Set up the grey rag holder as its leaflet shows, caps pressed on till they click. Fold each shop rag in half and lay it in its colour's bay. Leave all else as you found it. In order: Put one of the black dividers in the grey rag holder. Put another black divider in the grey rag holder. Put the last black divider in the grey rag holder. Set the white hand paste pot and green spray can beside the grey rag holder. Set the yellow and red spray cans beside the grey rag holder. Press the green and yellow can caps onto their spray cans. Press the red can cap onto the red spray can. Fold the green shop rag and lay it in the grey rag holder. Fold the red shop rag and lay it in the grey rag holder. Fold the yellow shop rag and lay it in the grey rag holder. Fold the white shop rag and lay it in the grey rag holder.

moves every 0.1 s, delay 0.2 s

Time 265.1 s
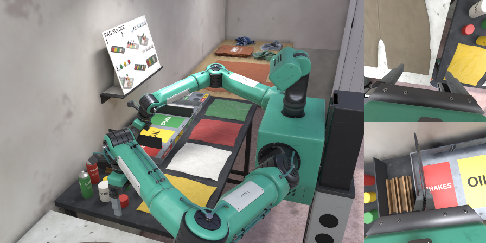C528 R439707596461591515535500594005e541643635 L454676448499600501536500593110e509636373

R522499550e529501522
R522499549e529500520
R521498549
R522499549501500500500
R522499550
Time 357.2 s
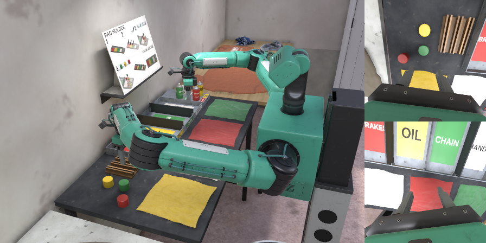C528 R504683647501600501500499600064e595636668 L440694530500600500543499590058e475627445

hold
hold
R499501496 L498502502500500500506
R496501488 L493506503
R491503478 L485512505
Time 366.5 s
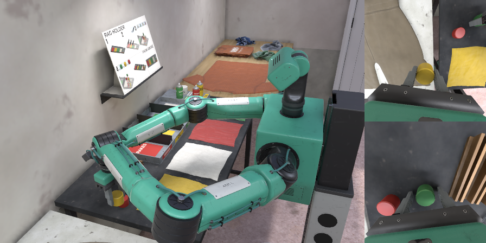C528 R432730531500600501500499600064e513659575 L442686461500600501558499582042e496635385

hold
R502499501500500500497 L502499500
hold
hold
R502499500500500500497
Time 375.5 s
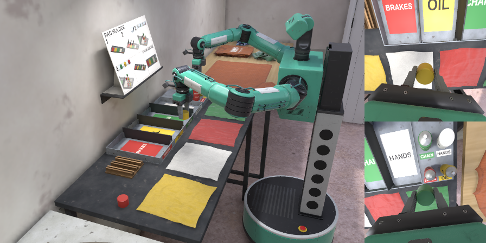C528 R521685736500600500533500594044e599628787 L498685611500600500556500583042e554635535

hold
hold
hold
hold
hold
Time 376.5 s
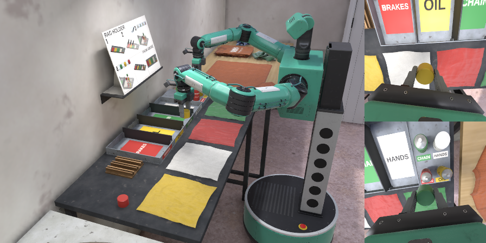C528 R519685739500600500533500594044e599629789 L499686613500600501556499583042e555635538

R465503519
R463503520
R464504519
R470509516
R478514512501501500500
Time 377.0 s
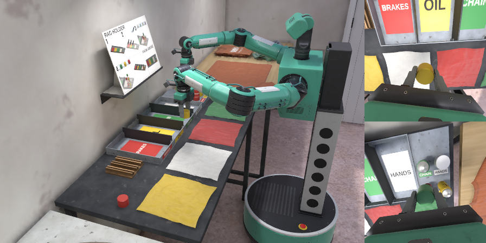C528 R501687747501600500534500594044e589634779 L499686613500600501556499583042e555635538

R488516508
R496516504
R501515502
R502514500
R501512500
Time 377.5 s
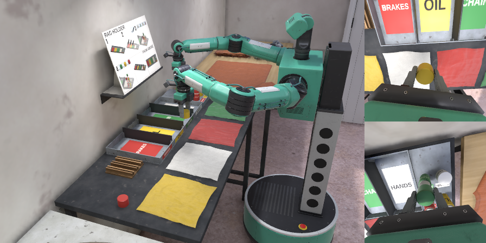C528 R489694752501600501535499594044e581640769 L499686613500600501556499583042e555635538

R501510500
hold
R502501501
hold
R501499500500500501508
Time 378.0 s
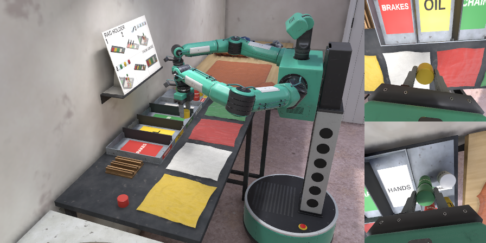C528 R489700752501600501534499594044e581643770 L499686613500600501556499583042e555635538

R501499500
hold
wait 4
R502498501
hold
R502499500
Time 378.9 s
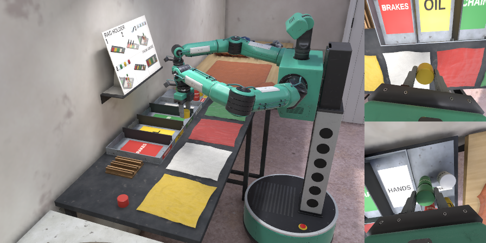C528 R489700752500600501535499594045e581643770 L499686613500600501556499583042e555635538

hold
R502500500
R502501500500500499500
R502503500
R501503500
R501503500
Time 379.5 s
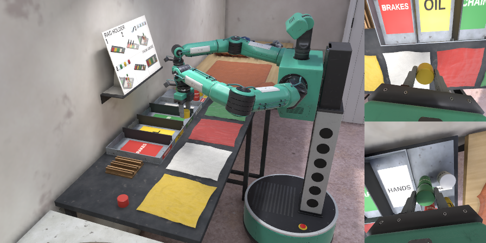C528 R490700752501600501535499594045e581643770 L499686613500600501556499583042e555635538

R502503500
R502504500
R502504501
hold
R502503500
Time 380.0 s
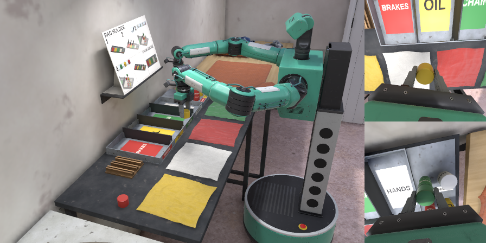C528 R489703752501600501534499594045e581645770 L499686613500600501556499583042e555635538

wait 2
R502504500
R502505501
R502507501
R502508501
R502509500
R502509500
R502509500500500499508
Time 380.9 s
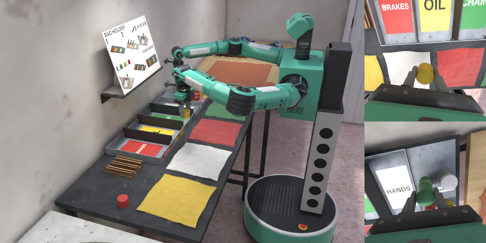C528 R489703752501600501535499594045e581645770 L499686613500600501556499583042e555635538

hold
hold
hold
hold
hold
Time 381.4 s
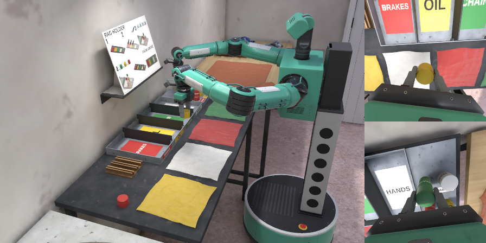C528 R489704752501600501535499594045e581646769 L499686613500600501556499583042e555635538

hold
R502503500
R502502500
R502500500
R502498500
R502497500
R503496500
hold
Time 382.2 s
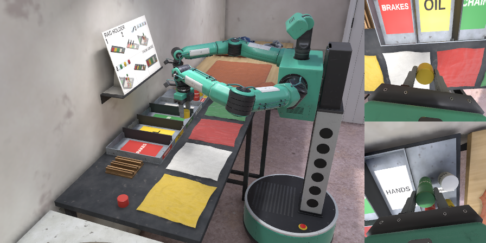C528 R489704752501600501535499594045e581646770 L499686613500600501556499583042e555635538

R502497501
hold
hold
R501500500
R501501500
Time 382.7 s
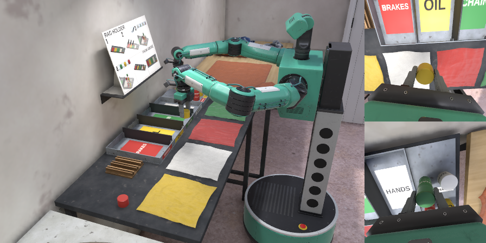C528 R489704752502600501535499594045e581645770 L499686613500600501556499583042e555635538

R502501500
R502501500
hold
hold
hold
hold
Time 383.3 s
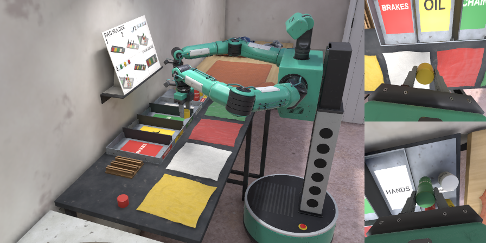C528 R489704752502600501535499594045e581646770 L499686613500600501556499583042e555635538

R502500500500500500519
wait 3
R501498501
R501495501
R502491500
R502482500
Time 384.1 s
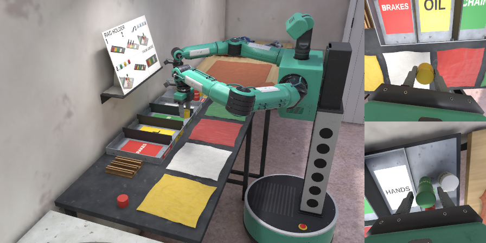C528 R489705752502600501535499594064e580646769 L499686613500600501556499583042e555635538

R502472500e499486493
R503466501
R507466503
R519473510499499500500
R533480517499498501500 L502499502
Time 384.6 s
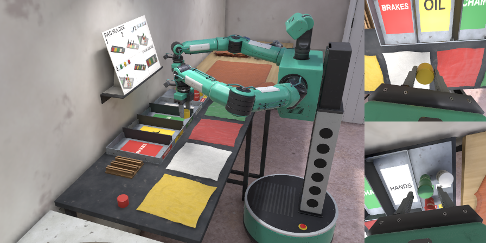C528 R489694752502600501535499594064e581639769 L499686613500600501556499583042e555635538

R542487523500497501500 L503498507
R546491525500497500500 L505498514500501500500
R548495525500497500500 L506499525500502500500
R548496525500497500500e542495536 L508499536500502500500
R547496525499497500500 L510498545500502500500
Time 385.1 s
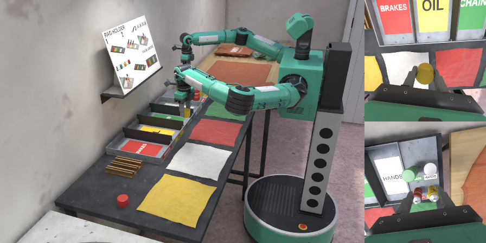C528 R506684761501600501531499595064e595633787 L500685616500600501557499582042e554634540

R548495525499497499500 L512498550500503500500e480488536
R548495526500497499500 L512498551500503501500e481487539
R548495525500498500500 L512498551500503501500e482488541
R548495524500498500500 L512498551501503500500e483491543
R547495524500497500500 L512499551501503500500e484494544
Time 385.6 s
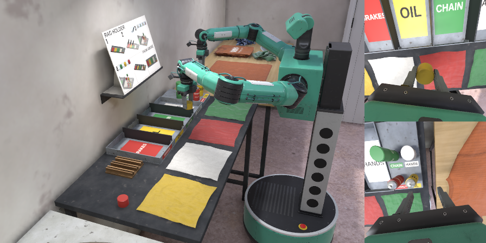C528 R530682776500600500525500597064e619631805 L504685640500600500561500579042e544628556

R547495524500497499500 L511499550500503500500e486494546
R546495524500497499500 L511498550500503500500e488494547
R542495522500497500500 L511498551501503500500e490496548
R537495518500498500500 L512499550501503500500e492498548
R527496512 L511499550500503501500e495498549
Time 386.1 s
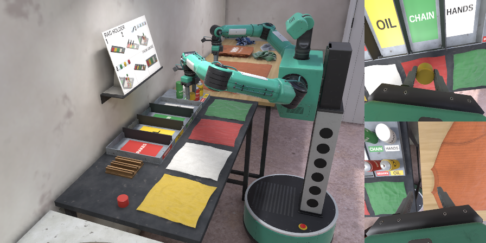C528 R554680790500600500521500598064e644634817 L508685668501600500565499576042e535624579

R517498507500499499500 L511498550501503501500e497499550
R508499503 L511499550501503500500e499501550
L511499549501503500500e501502550
L511498549501503500500e504503551
L511498550501503500500e507505552
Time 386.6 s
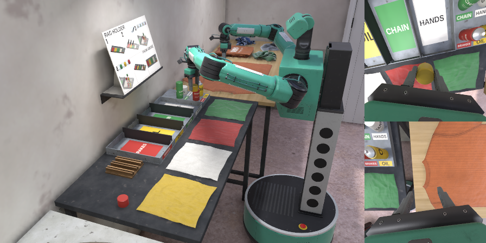C528 R567679797500600500518500598064e656637820 L513685696501600500569499572042e532622605

L511498550500503501500e510506552
L511498549500503501500e512507552
L511498549501503501500e515508552
L511498549501503500500e519511553
L512498550501503500500e523514555
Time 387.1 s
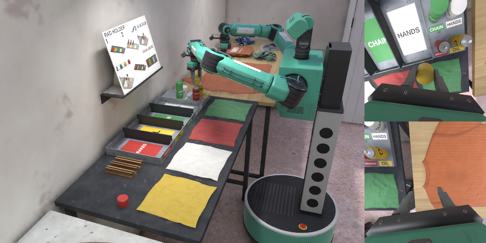C528 R567679797500600500518500598064e656637820 L518684724501600500573499568042e535624632

L512499549501503501500e527514555
L510503546501503501500e531516553
L508507539501503501500
L506513525
L503517513
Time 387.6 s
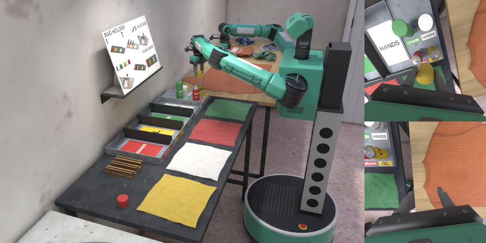C528 R567679797500600500518500598064e656637820 L523685752502600500577498564042e547630661

L500517504
L500516501
L500515500
L501515500
L501513500
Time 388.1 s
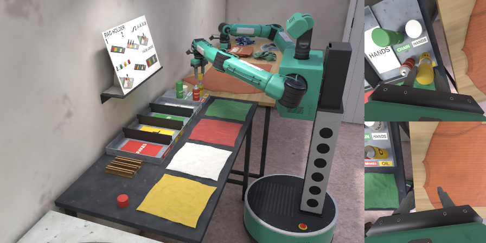C528 R567679797500600500518500598064e656637820 L524693760501600501578498563042e552638670

L501510500500500500508
L500505499
L501501498
L501499498500500500508
hold
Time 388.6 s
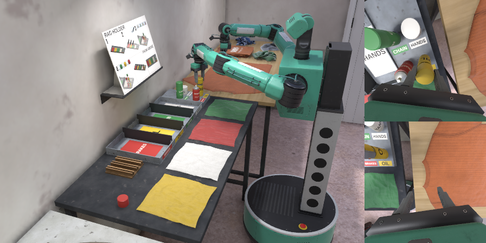C528 R567679797500600500518500598064e656637820 L524700761501600501578498563043e552642672

hold
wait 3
R500498497 L501499496500500500508
hold
hold
hold
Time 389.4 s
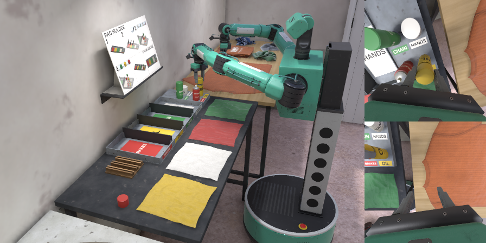C528 R567679797500600500518500598064e656637820 L524700761501600501578499563044e552642671

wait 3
L501500498
L501502498
L501503498
L501503498
L501503498
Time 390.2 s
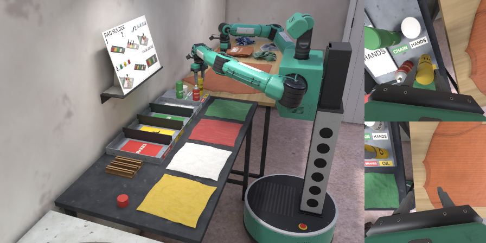C528 R566678797500600500518500598064e656637820 L524701761502600501578498563044e552642671

L501503498
L501503498
L501503499
L501504499e505501506
L501506499e504502504
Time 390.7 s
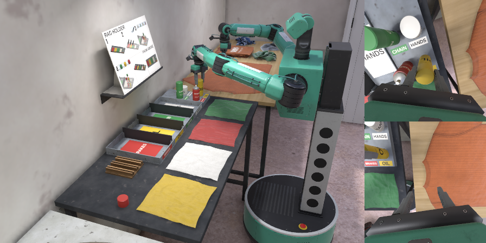C528 R567678797500600500518500598064e656637820 L524703761501600501578498563044e552643671

L501508499e502506503
L501509498e501507503
Le501507503
hold
hold
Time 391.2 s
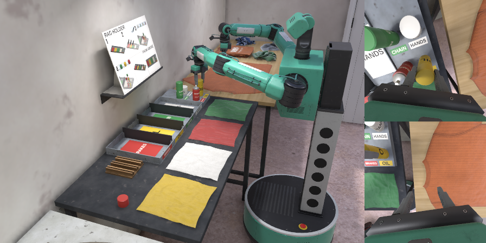C528 R567678797500600500518500598064e656637820 L524703761501600501578498563044e552643671

L501505498
L501503498
L501502498
L501500498
L501498498
L501497498
L501495498
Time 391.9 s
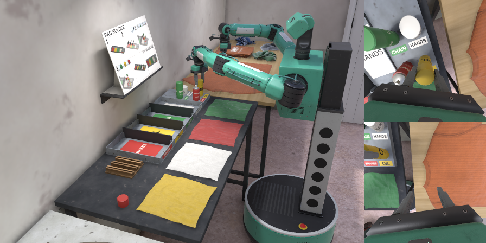C528 R566679797500600500518500598064e655637820 L524703761502600501578498563044e552643671

R501498498 L501494498
hold
hold
hold
L501500498
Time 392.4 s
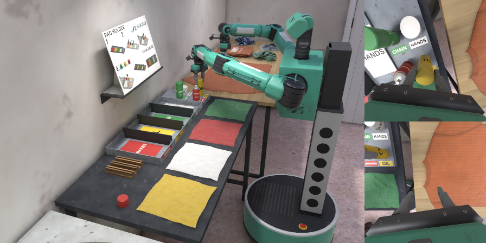C528 R566678797500600500518500598064e656637820 L524702761501600501578499563044e552642671

L501501498
L501502498
L501502498
L501501498
hold
hold
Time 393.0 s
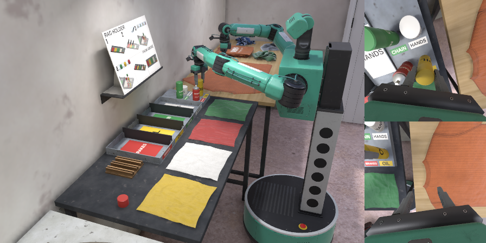C528 R566678797500600500518500598064e656637820 L524703761502600501578498563044e552643671

L501500498500500500518
hold
L501499498
hold
L501497498
L501494498
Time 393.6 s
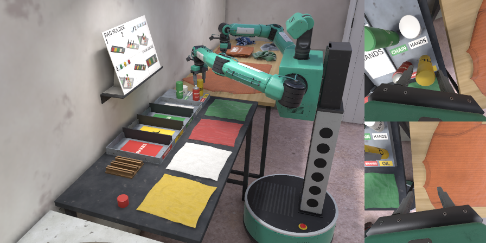C528 R566678797500600500518500598064e656637820 L524704761502600501578498563062e552643671

L501486499
L501477499
L501470497
L499466493
L495471483500499500500e495481489
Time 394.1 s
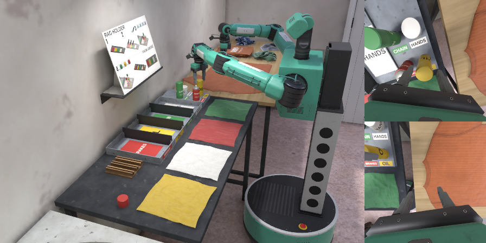C528 R566678797500600500518500598064e656637820 L524698761502600501578498563062e552640671

L489483467500496500500e479482471
L484493455500495500500e470487458
L482499450500495500500e470491453
L483502449500494500500e473494454
L484501450500494499500e478494455
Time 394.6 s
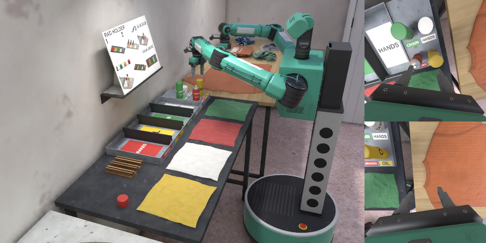C528 R566678797500600500518500598064e655637820 L520687749501600501575499566062e545631658

L483501450499494499500e482495456
L483501450499495500500e484498457
L483502450500495500500e486499457
L483501450500494500500e489499457
L483500450500494499500e492499458
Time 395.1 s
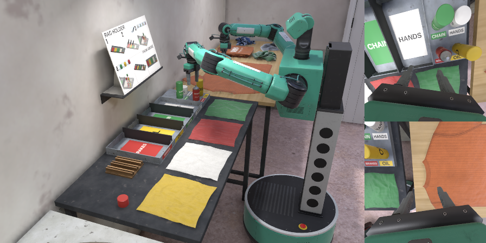C528 R567678797500600500518500598064e656637820 L511688722501600501568499573062e534626631

L483501450500495499500e494500459
L483502450499495500500
L483501450499494500500
L483501451500494500500
L482501451500495500500e501502461
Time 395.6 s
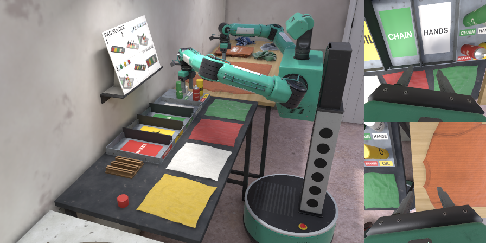C528 R566678797500600500518500598064e656637820 L502689695501600501560499580062e531625606

L483501450500495500500e503501463
L483501450500494500500e504503464
L483502450499494500500e505506465
L483501451499495500500e506506467
L483501451500495500500e507506468
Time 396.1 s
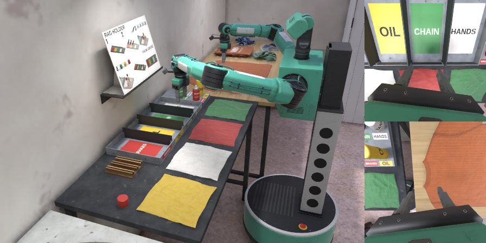C528 R566678797500600500518500598064e656637820 L494690668501600501551499586062e533627583

L483501451500494500500e508506469
L483501451500494500500e508507472
L483501450500495500500e509507473
L483501450500495500500e509508474
L483501451500494500500e509507477
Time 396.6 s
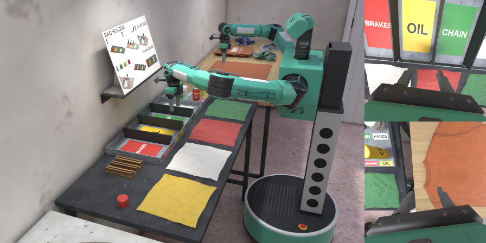C528 R566678796500600500518500598064e656637820 L485691642501600501542499591062e538630565

L483501452500494500500
L483501452499495500500
L483501451499495500500
L483501451500494501500e508505485
L483501451500494501500e507505487
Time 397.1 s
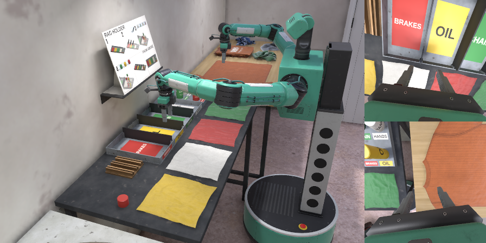C528 R566678796500600500518500598064e656637820 L476692615501600501532499595062e545634551

L483500451500495500500e505506490
L484501454500495500500e504506492
L486501458499495501500e503505494
L489500467499496501500e501502498
L493500478
